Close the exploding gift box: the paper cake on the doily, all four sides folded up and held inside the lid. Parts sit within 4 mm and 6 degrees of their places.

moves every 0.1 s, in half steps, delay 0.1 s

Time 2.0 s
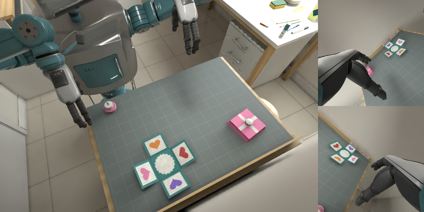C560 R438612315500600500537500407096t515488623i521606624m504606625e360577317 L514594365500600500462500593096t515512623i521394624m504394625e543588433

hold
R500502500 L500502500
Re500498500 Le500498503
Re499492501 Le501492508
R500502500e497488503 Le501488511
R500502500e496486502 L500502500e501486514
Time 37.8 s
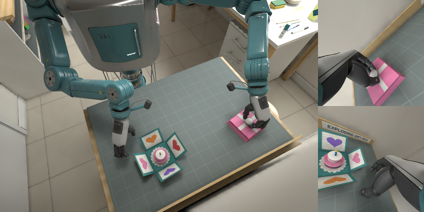C560 R465660302509600501469504405064t515507625i521586625m504586625e402626354 L584662323500600500458500591023t515477625i522439626m504439626e580591415

Lt501480495i499510496m501507497
hold
L500488500t501481495i499511496m500508497
L496474499
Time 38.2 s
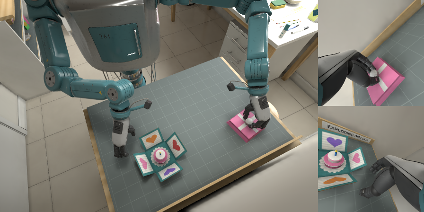C560 R465660302509600501469504405064t515507625i521586625m504586625e402626354 L584662323500600500458500591020t515475625i521439626m504440626e580591415

L481456491502502504500
L466442481502504507500
L449440471502504510500e494480473
R500500497500498500500 L433448464502504510500e491478462
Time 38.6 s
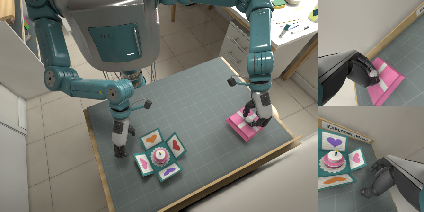C560 R465660302509600501469504405064t515507625i521586625m504586625e402626354 L579651321496600501460498592020t515475625i521439626m503440626e580589415

L424456459502504510500
L422464458503502508500
R501498499 L421470457502502507500
L418476457502502507500
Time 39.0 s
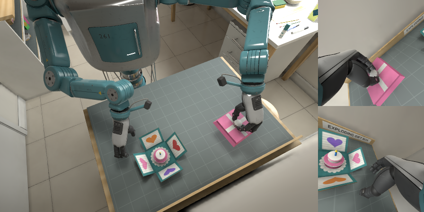C560 R465660301509600501470504405064t515507625i521586625m504586625e402626354 L562642312490599503462494592020t515475625i521439626m503440626e577585406

R500500497 L418478457502502507500
R500500497500498500500 L417482456501502508500e470484444
L417486456501504508500
L417488456500504506500
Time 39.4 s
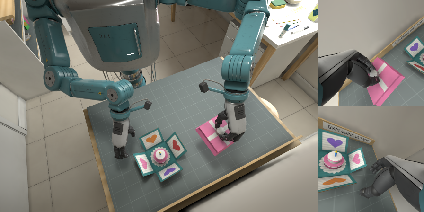C560 R465660301509600501471503404064t515507625i521586625m504586625e402626354 L544638303484599504464491593020t515475625i521439626m503440626e571583393

R499500499 L417492456502502507500
L417496456501502508500
R500500497 L418504454501504508500
R501500499500498500500 L421512457501504511500e449504446
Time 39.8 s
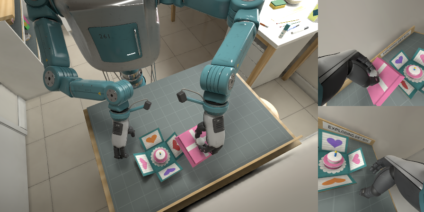C560 R465659301509600501471503404064t515507625i521586625m504586625e402626354 L526637293479598505467488594020t515475625i521439626m503440626e562582381

L435520464501504511500
L454526473502502510500
R500500500 L477524487502502507500
L493514496499502504500
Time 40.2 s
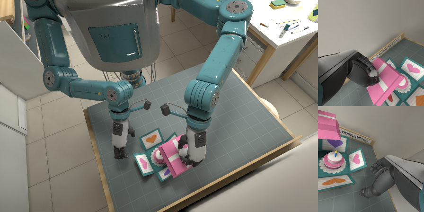C560 R465659300509600501472503404064t515507625i521586625m504586625e402626354 L513641286472596508470483594020t515475625i521439626m503440626e553584372

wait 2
L500500500
hold
R501500499 L500502500
R510502498 L500514500
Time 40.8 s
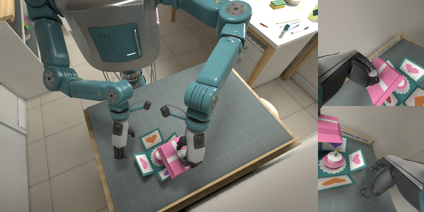C560 R465660300509600501472503404064t515507625i521586625m504586625e402626354 L512642286471595507471484594020t515475625i521439626m503440626e553585371

R517504496e511488496 L499526499501502499500
R517504496e509484492 L499528499
R512500495e507484493 L497520500
R518496495e512478492 L486506504
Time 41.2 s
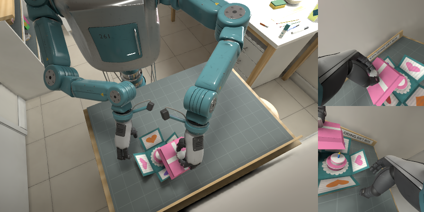C560 R468660300509600501472503404064t515507625i521586625m504586625e404624353 L512647286471595508472483594020t515475625i521439626m503440626e552587371

R525494493e518470492 L478492507
R524492494e519472493 L478488507
R519492493500500497500e512480495 L482490505
R518494495495500485500e490492494 L480490504
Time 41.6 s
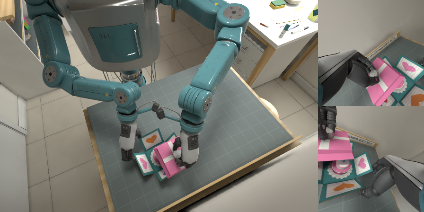C560 R472659298509600501472503404064t515507625i521586625m504586625e408618351 L509646287471595508472484595020t515475625i521439626m503440626e551587370

R518494495491502471500e467502492 L480490504i500511496m501506498
R515494495491502465500e458508493 L479490506
R515498495491500465500e459518498 L481492507
R515500495489500464500e463526505 L482494505
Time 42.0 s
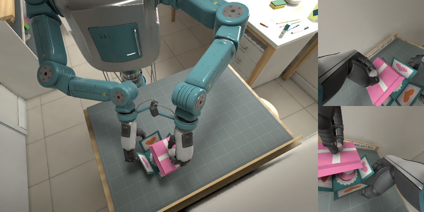C560 R477658297526596496471503404064t515507625i521586625m504586625e403618350 L504644288471596508472484595020t515475625i522439625m504440626e550586370

R514502493489502464500e465532509 L482494505
R512504495489502464500 L479494506
R512504495489502464500 L480496504
R511504496488500465500i500500501 L483496504
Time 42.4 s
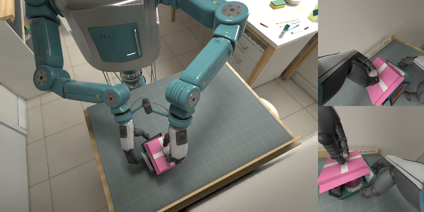C560 R481658295550586488472504404064t515507625i521587625m504586625e395624351 L501643289472596508472483594020t515475625i522439625m504440626e549585369

R511506496489500467500 L485496505
R510506498491502465500 L485496505
R510506498489502467500 L485498505501500499500
R506504500494500479500i500501500 L486504504498500487500
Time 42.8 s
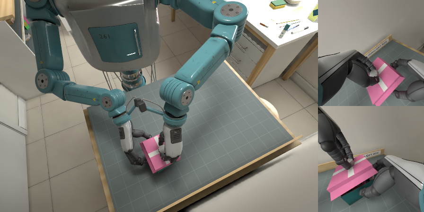C560 R484658295570569482472504404064t515507625i521587626m504586625e390632356 L497642290472596508472484595020t515475625i522439625m504440626e548584368

R503504500498500493500t500505500i500498500m500498500 L489510504493502478500
R500506500 L490514502493500472500
R500510500 L493516502493500472500
R500512500t500503500i500498500m500498500e499498499 L493514502493500475500e475488486
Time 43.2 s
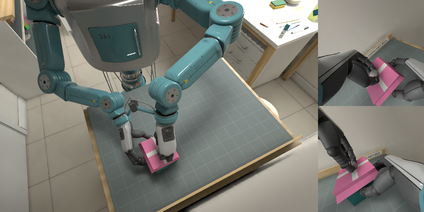C560 R485659294576561480472503404061t515510625i521586626m504585625e389636358 L495644291485599505470491595020t515475625i522439625m504440626e544583366

R500514500t500502500 L494512500493500481500
R494510500t500501500 L497508500496500489500
R489506504m500499500 L499508501
R478502507 L497506503
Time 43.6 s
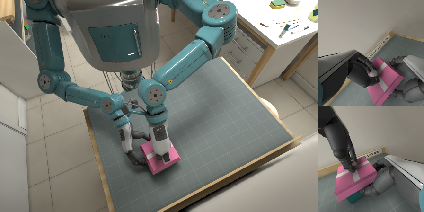C560 R484661294576562480472503404057t515512625i521585626m504583625e389636359 L495647291499600500469500595020t515475625i522439625m504440626e540581363

R468496509t500497500i500501500m500503500 L496504502
R461488511t500495500 L497504500
R460482512
R469484510
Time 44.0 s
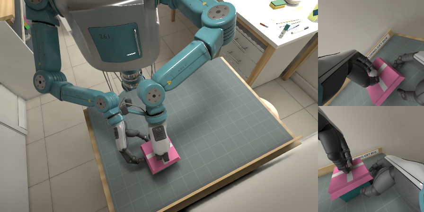C560 R478660296576562480472503404061t515510625i521585626m504585625e382637360 L494647291500600500469500595020t515475625i522439625m504440626e540582363

R482488505 Lt502478494i499512496m500508497
R492494501 Lt503476493i499514495m500509496
Lt503474492i498515495
Lt502477493i498513495
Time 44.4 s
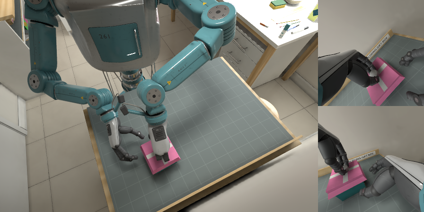C560 R473658298576562480472503404064t515507625i521585626m504586625e377637360 L494648291500600500470500595020t515475625i522439625m503440626e540582363

Lt502481495i499511497m501507498
Lt503478493i500513495m501508497
L503504500t503475492i499515494m501509496
L504506498t502477493i499514495
L503508497t502481495i499511496m501507497
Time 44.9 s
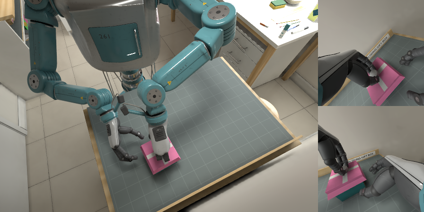C560 R473658298576562480472503404064t515507625i521585626m504586625e377637360 L494648291500600501470499595020t515474624i522439626m504440626e540582363

L503506497
L501506499
L500506500
L500506500
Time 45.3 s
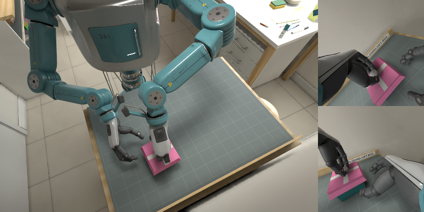C560 R473658298576562480472503404064t515507625i521585626m504586625e377637360 L495649291499600500470499595020t516475625i522439626m504440626e540583363

hold
L500504500
Lt502479494i498512496m500508497
Lt502476493i498514495
Lt502474491i498515494m500509496
Lm501509496
Lt503474492
R500500500 Lt502481494i500512496m501507497
R496498502 Lt501493499i500504499m500502499
R489498504 Lt500501500i500499500m499500500
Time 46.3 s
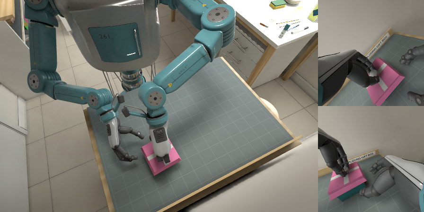C560 R473657298576562480472503404064t515507625i521585626m504586625e377637360 L495650291500600500470500595020t515475624i521439625m504440626e540583363

R486496504 Lm500499500
R488496505 Lt500501500i500498500m500498500
R489496504 L500500500t500502500i500498500m500497500
R488496505 L500494500t500505500i500493500m500493500
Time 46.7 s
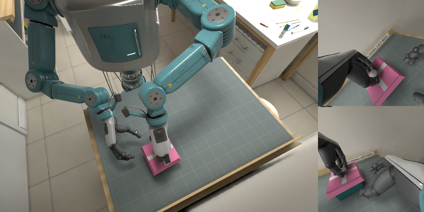C560 R471657299576562480472503404064t515507625i521585626m504586625e375637361 L495650291499600500470499595025t515477625i521437626m503438626e540583363

R488496505 L500480500t500509500i500488500m500486500
R488496505 L500464500t500512500i500485500m501486500
R488496505 L501450496t500507500m501488500
R485496505 L501444490t500502500
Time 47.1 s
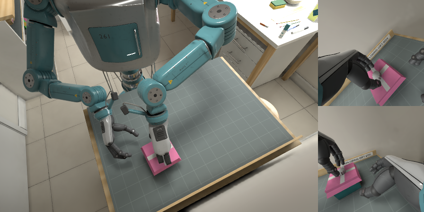C560 R468656300576562480472503404064t515507625i521585626m504586625e372637361 L495645291500600500470499595049t515487625i521423626m504424626e540582363

R469490510 L503448479t500499500e489472498
R454486516 L504456469
R456486517 L502468470
R470490513 L501480477
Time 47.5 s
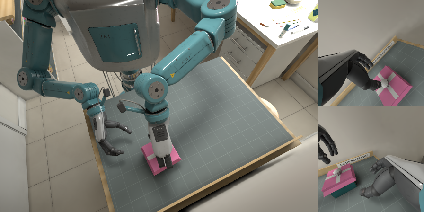C560 R460653302576562480472503404064t515507625i521585626m504586625e365636363 L495634286499600501469499595053t515487625i521420626m504419626e538577363

R486496507 L501492487
hold
hold
hold
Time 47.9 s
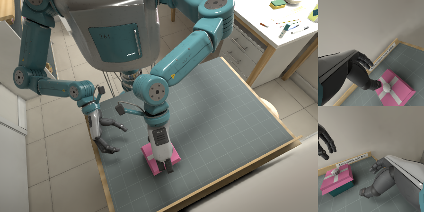C560 R458653304576562480472503404064t515507625i521585626m504586625e361636364 L495633283499600501470499595053t515487625i521420626m504419626e536576362

hold
hold
hold
hold
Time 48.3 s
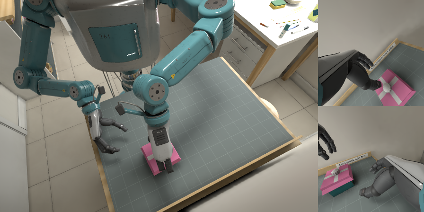C560 R458653304576562480472503404064t515507625i521585626m504586625e361636364 L495633283500600500470499595053t515487625i521420626m504419626e536576362

hold
